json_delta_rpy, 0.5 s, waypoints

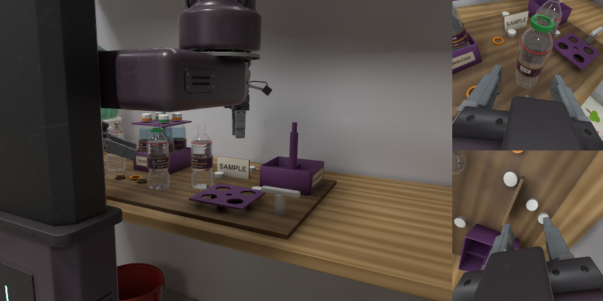R 553 16 145, 0 0 -100, 80 60 0, 49. L 268 194 122, 63 -66 -41, -72 -69 0, 80. Base. Camera -447 -482 315, 86 47 -20, 48 -88 0

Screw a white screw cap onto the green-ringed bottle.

{"right": {"position": {"x": 10.0, "y": 2.2, "z": -39.0}, "rotation": {"roll": 0.2, "pitch": -0.4, "yaw": 39.6}}, "left": {"position": {"x": -0.7, "y": -0.8, "z": -1.2}, "rotation": {"roll": 0.4, "pitch": 0.5, "yaw": 0.1}}, "base": {"forward": 0.0, "left": -0.2, "turn_left": 0.0}}
